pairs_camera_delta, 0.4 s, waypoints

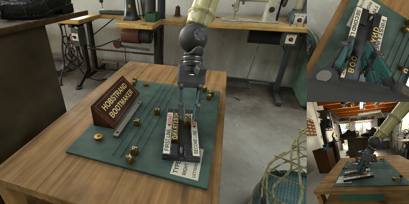R 107 38 640, -6 100 1, -99 -6 11, 26. Base. Camera 432, 0 -86 -50

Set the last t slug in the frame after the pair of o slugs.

position x=+24 y=-38 z=+23 rotation rx=-1.4 ry=-2.7 rz=-1.4 grip=+3 | base forward=+0 left=+0 turn_left=+0.0
